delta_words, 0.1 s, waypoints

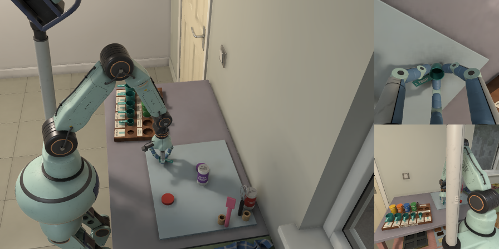R -66 1310 1204, 0 100 0, -13 0 99, 25, tips 0 -21 146, 18 10 145, -17 10 146. Base. Camera 1344, 3 67 74, 100 -4 0

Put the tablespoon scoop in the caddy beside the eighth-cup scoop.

R close 15t500507497i490494495m509495495 B500500500
